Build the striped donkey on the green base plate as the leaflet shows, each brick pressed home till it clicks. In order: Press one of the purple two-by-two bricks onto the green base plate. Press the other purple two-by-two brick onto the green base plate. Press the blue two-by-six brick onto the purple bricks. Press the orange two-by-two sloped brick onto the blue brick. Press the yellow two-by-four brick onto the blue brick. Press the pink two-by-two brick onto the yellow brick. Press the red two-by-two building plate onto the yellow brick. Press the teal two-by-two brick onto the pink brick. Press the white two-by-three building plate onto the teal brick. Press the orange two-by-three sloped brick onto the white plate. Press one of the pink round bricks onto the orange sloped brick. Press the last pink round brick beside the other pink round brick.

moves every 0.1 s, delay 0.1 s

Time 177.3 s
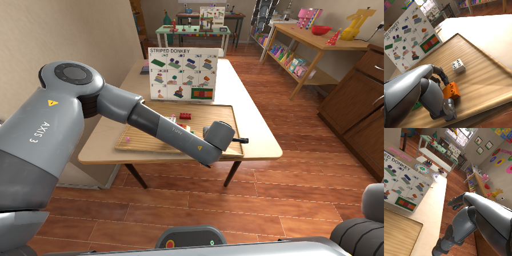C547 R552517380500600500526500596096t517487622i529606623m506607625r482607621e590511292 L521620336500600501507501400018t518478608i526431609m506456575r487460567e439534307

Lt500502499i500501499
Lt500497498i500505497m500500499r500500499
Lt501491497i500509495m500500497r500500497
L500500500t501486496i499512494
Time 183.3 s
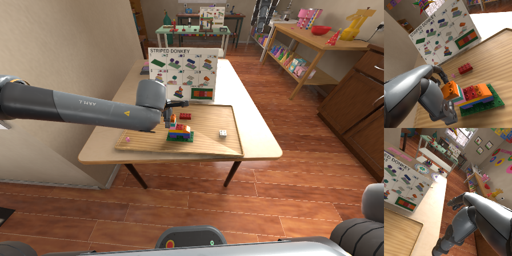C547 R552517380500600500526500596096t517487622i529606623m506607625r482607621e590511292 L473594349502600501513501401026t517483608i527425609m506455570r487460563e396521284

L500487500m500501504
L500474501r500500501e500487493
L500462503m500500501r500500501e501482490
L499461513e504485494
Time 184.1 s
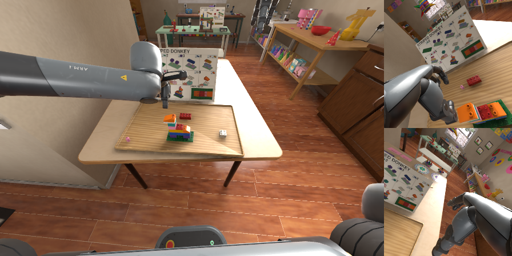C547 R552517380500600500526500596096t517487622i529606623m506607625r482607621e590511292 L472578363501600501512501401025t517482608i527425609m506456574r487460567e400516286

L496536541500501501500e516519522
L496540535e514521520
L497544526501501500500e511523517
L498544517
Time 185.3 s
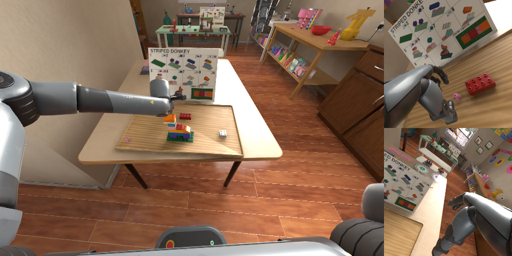C547 R552517380500600500527500596096t517487622i529606623m506607625r482607621e590511292 L470611382500600500510500401025t517482608i527425609m506456574r487460567e408533298

L501505499t500495500i500505500
L502511499
L502515499i500505500e505506504
L501515500i500505500e504505503
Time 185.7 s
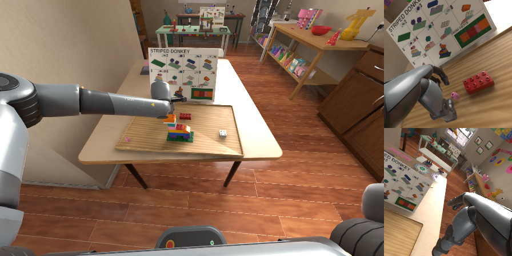C547 R552517380500600500526500596096t517487622i529606623m506607625r482607621e590511292 L470614382500600500511500401020t517478608i526429609m506456574r487460567e409534299

L501512500t500499500
L500509500t500498500
Lt500497500
Lt500499499i500503499r500500499
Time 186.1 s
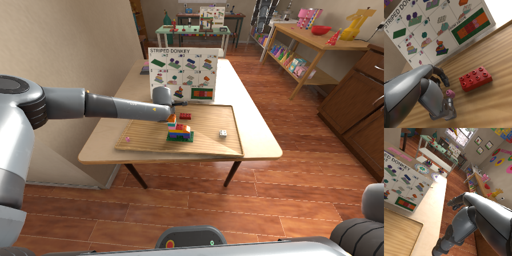C547 R552517380500600500527500596096t517487622i529606623m506607625r482607621e590511292 L471619382500600500511500401015t517476608i526433609m506456574r487460567e410536300

Li500500499r500501500
Lt500499500i500499500r500500501
Lt500498500i500502500r500500501
Lt500496500i500504500
Lt500495500i500505500
Li500504500
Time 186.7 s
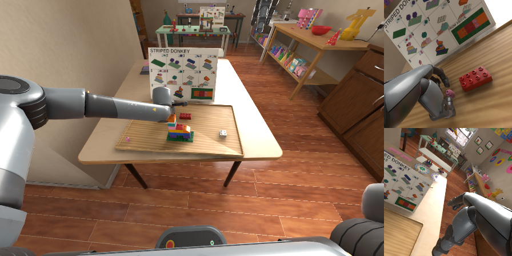C547 R552517380500600500526500596096t517487622i529606623m506607625r482607621e590511292 L471619382500600500510500401011t518474608i526435609m506456574r487460567e410536300

Li500504500
Lt500498500i500505500
Lt500498500
Lt500502499i500499500
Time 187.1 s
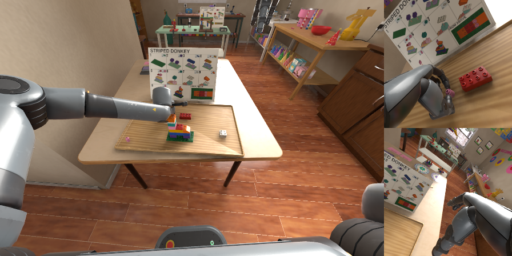C547 R552517380500600500526500596096t517487622i529606623m506607625r482607621e590511292 L471619382500600500510500401005t518470608i525441609m506456574r487460567e410536300

Lt500499499i500501499m500500499r500500499
Lt501496497i500504497m500500497r500500497
L500499499t501493498i500507497
L500492499m500500497r500500497
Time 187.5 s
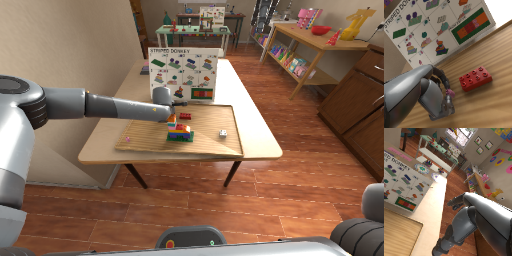C547 R552517380500600500526500596096t517487622i529606623m506607625r482607621e590511292 L471619382500600500510500401004t518469607i525442608m506456573r487460565e410536299

L501483498500501500500m500500497r500500497
L502474492500510500500t501494498i500506498m500500497r500500497
L503470486500520500500m500500497r500500497
L504472483500527500500i499507497m500500497r500500497e482480483
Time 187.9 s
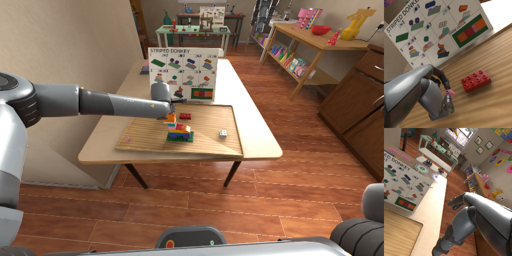C547 R552517380500600500527500596096t517487622i529606623m506607625r482607621e590511292 L471611380500600500500500400003t517468607i525442609m506456569r487460562e405531296

L504477483500530500500e485481484
L504481484500532500500t501493498m500500497r500499497
L504483484500533500500
L504483484500533500500
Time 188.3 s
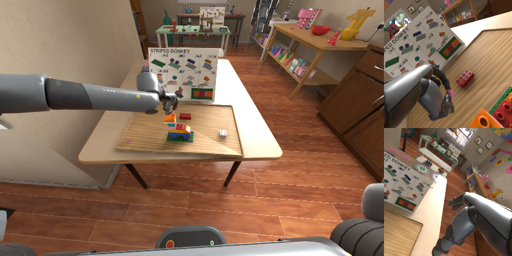C547 R552517380500600500526500596096t517487622i529606623m506607625r482607621e590511292 L473601373500600501457501410003t516468607i525443609m506456566r487459558e399524289

L504483485499533501500t502493497m500499498r500499499
L504484485499533501500
L504484484499533500500
L504482482499533500500
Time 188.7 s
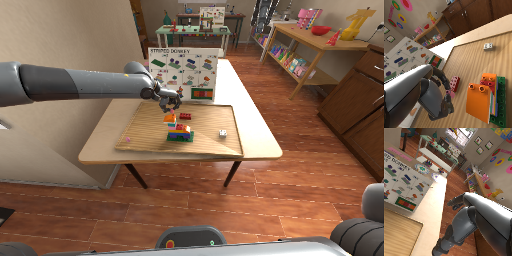C547 R552517380500600500526500596096t517487622i529606623m506607625r482607621e590511292 L474594366499600501419500441003t516468607i525443609m506455563r487458557e397524287

L505481481499532500500
L506479479499529500500
L506479477499524500500e501500501
L505485479499514500500e499495497
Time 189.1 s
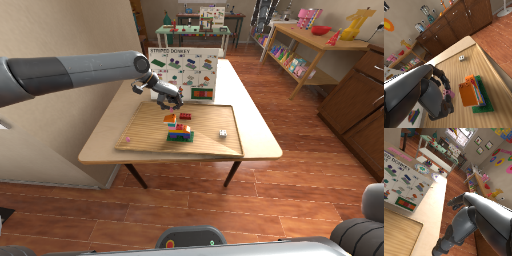C547 R552517380500600500526500596096t517487622i529606623m506607625r482607621e590511292 L477585358500600501402500481003t516468607i525443609m506455563r487458557e396527287

L505492483
L503501490
L501507496
L500507499
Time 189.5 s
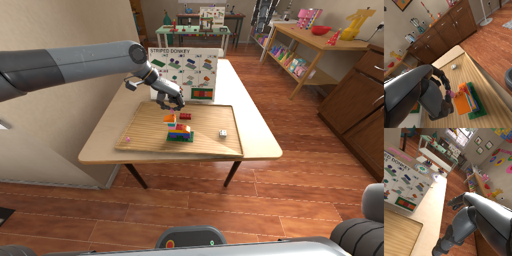C547 R552517380500600500526500596096t517487622i529606623m506607625r482607621e590511292 L478583352500600501401500489003t516468607i525443609m506455563r487458557e395526286

hold
hold
hold
L501500501498500498500
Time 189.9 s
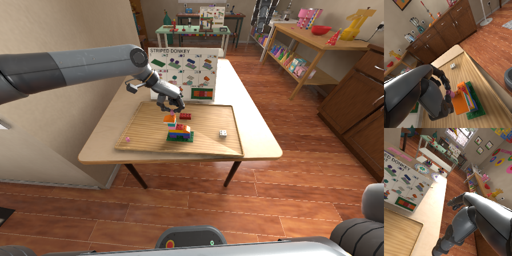C547 R552517380500600500526500596096t517487622i529606623m506607625r482607621e590511292 L478584352500600500401500489003t516468607i525443609m506455563r487458557e395526286

L502501502496500497500
L501502502497500498500
L500502501
L500502500
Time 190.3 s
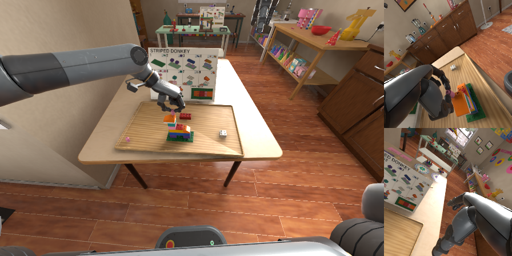C547 R552517380500600500526500596096t517487622i529606623m506607625r482607621e590511292 L479585352503600496401503489003t516468607i525443609m506455563r487458557e396528287

L500502500
L500503500
L500504500
hold
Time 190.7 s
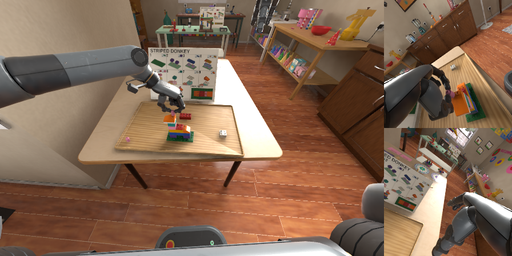C547 R552517380500600500526500596096t517487622i529606623m506607625r482607621e590511292 L479586352503600497401503489003t516468607i525443609m506455563r487458557e396528287

hold
hold
L500503499
L500504499
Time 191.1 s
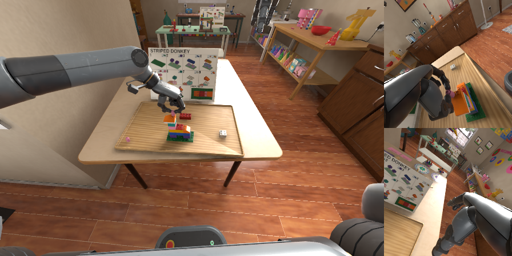C547 R552517380500600500526500596096t517487622i529606623m506607625r482607621e590511292 L479586352503600497401503489003t516468607i525443609m506455563r487458557e396528288

L500505500
L500504500
L500504499t503493498r500499499
L500505500
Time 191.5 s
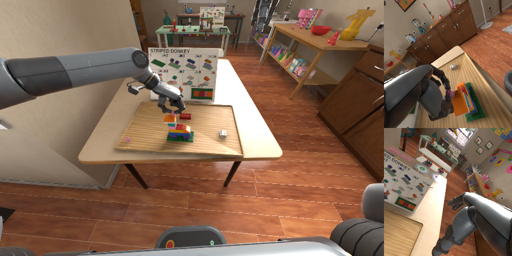C547 R552517380500600500526500596096t517487622i529606623m506607625r482607621e590511292 L479587352503600497401503489003t516468607i525443609m506455563r487458557e396529288

L500505500
hold
L500503499
L500501499
hold
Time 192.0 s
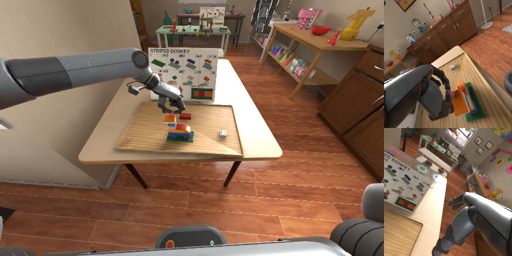C547 R552517380500600500526500596096t517487622i529606623m506607625r482607621e590511292 L479587352503600497401503489003t517469607i525443609m506455563r486457556e396529288

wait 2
Lt502496499i500504499
Lt500500499i500501500
Lt500501500i500499500
L500502500t500502500i500498500
Lt500502500i500497500
Lt500503500i500497500
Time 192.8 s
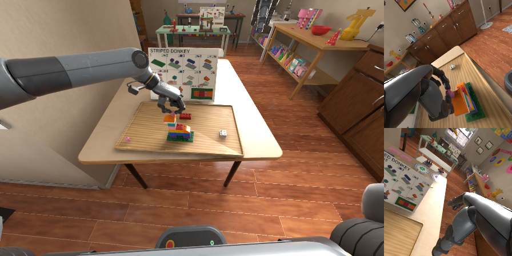C547 R552517380500600500526500596096t517487622i529606623m506607625r482607621e590511292 L479587352503600497401503489006t516470607i525441609m506455563r486457556e396529288

Lt501507501i501492500m500501504r500501504
Lt501504500m500500506r500503506
Lt501501500m500499507r500502507
Lt500499500m500500506r500501506
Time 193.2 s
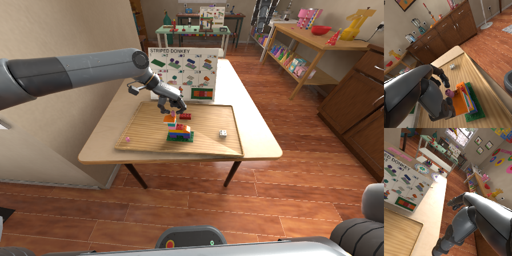C547 R552517380500600500526500596096t517487622i529606623m506607625r482607621e590511292 L479587352503600497401503489015t517476607i526434609m506456568r487459561e396529288

L499495500m500500505r500500504
L499487499m500501504r500500503
L493480498e497491494
L482475496e491490487
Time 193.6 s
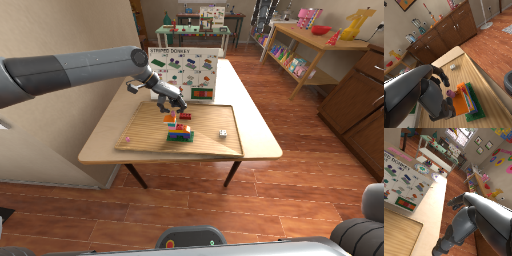C547 R552517380500600500526500596096t517487622i529606623m506607625r482607621e590511292 L479585352503600496401503489014t517475608i526433609m506456573r487460566e395528287

L468480494e485493481
L457494492501500501500e480499477
L453508492e479503475
L455519492e482506478
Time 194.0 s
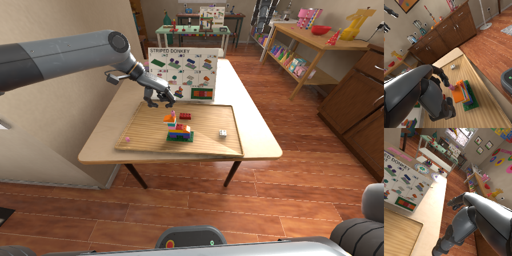C547 R552517380500600500526500596096t517487622i529606623m506607625r482607621e590511292 L464578349502600498401502489014t517475608i526433609m506456574r487459566e387526277

L457526493500500501500e484508479
L459530493501500501500e486508481
L460530493501501501500
L460530492501501501500
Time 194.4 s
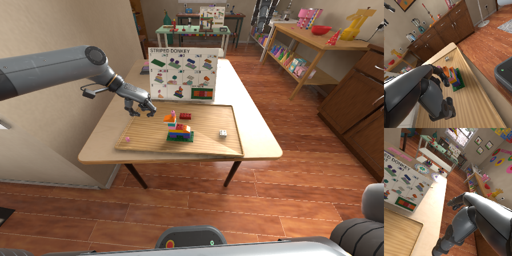C547 R552517380500600500526500596096t517487622i529606623m506607625r482607621e590511292 L445590346502600499401502489014t517475608i526433609m506456574r487459566e381529268

L460530493
L463529493500500501500
L468527494
L474524496
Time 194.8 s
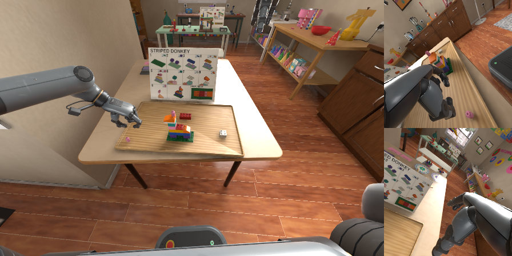C547 R552517380500600500526500596096t517487622i529606623m506607625r482607621e590511292 L429602343501600500401501490014t517475608i526433609m506456574r487459566e377533263

L483520497
L491515498
L497510499
hold
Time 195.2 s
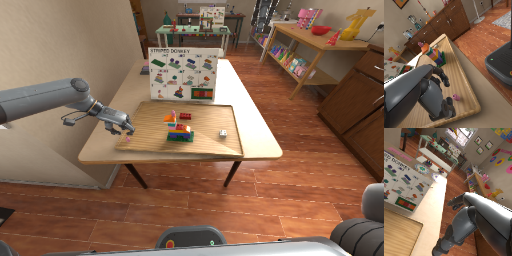C547 R552517380500600500526500596096t517487622i529606623m506607625r482607621e590511292 L422610342501600500401501490014t517475608i526433609m506456574r487459566e377535262

hold
hold
L500500500
L500501500
L502505502501499501500e502497504
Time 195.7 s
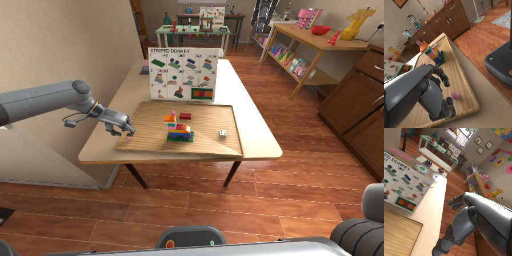C547 R552517380500600500526500596096t517487622i529606623m506607625r482607621e590511292 L422611342500600500401500490014t517475608i526433609m506456574r487459566e377535262

L504511503e502500505
L504514503e502503506
L501516501e501506505
L500512500
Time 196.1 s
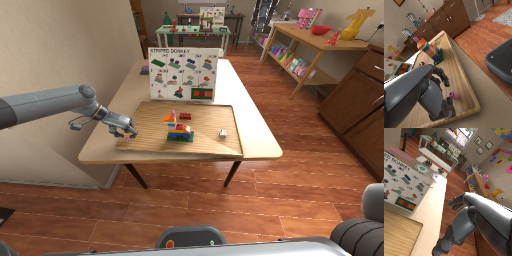C547 R552517380500600500527500596096t517487622i529606623m506607625r482607621e590511292 L423616343500600500401500489014t517475608i526433609m506456574r487459566e377535264

L500509500
hold
hold
hold
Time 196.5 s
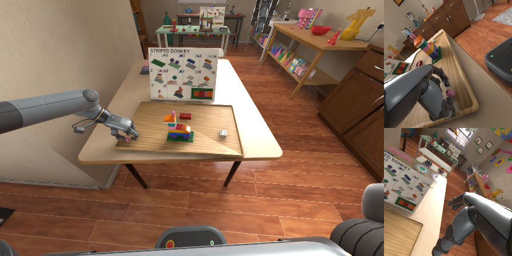C547 R552517380500600500526500596096t517487622i529606623m506607625r482607621e590511292 L423619343500600500401500489014t517475608i526433609m506456574r487459566e378537265

Lt500497500i500503500
Lt500495500i499505500
hold
Li499505500
Li499505500
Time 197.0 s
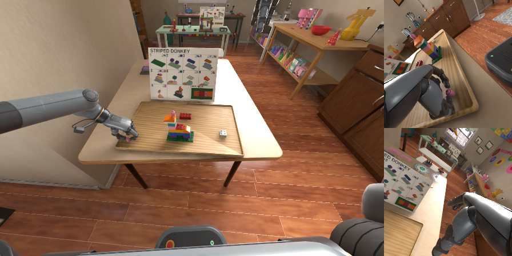C547 R552517380500600500526500596096t517487622i529606623m506607625r482607621e590511292 L423619343500600500401500489008t517471608i525437609m506456574r487459566e378537265

Lt500499500i499505500
Lt500498500i499505500
Lt500501499i500501499
Lt501498498i500503498m500500499r500500499
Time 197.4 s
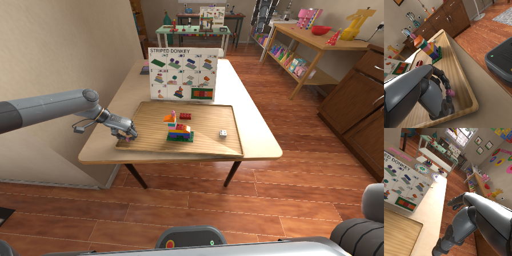C547 R552517380500600500526500596096t517487622i529606623m506607625r482607621e590511292 L423619343500600500401500489005t517470608i525442610m506456574r487459566e378537265

Lt501495497i500505496m500500497r500500497
L500499500t501494498
L501492500t501493498i500506497m500500497r500500497
L504483500m500500497r500500497
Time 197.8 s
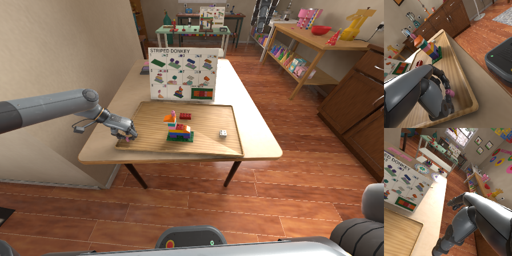C547 R552517380500600500526500596096t517487622i529606623m506607625r482607621e590511292 L423618343500600500401500489003t517469607i525443608m506456571r487459563e378536265

L513474500m500500497
L525469500m500500497r500500497
L535469501m500500497r500500497
L541472502e507490510
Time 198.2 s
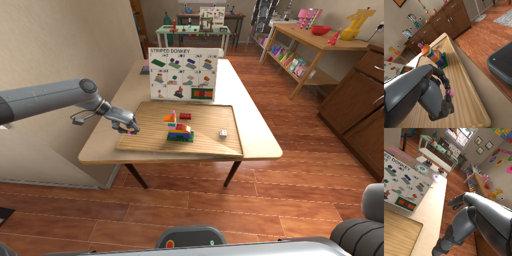C547 R552517380500600500526500596096t517487622i529606623m506607625r482607621e590511292 L433606343499600501401500489003t517469607i525443608m506456568r487459560e378533265

L545473502m500500497r500499498
L546474502
L545474502
L544474502m500499498r500499499
